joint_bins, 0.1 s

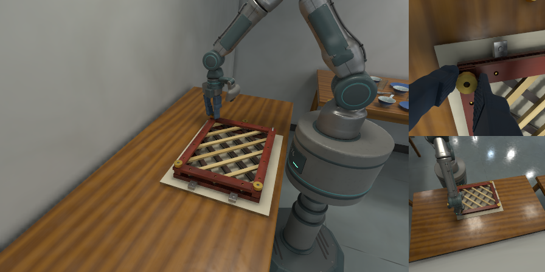R joints 21 33 109 4 43 -66, 498 -165 79, -7 7 -99, -67 73 10, 27. Torso joints 202. Base. Camera 585 742 576, -3 -83 -56, -100 3 2

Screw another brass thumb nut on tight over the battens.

129 127 129 132 125 166 48 128 128 128 128
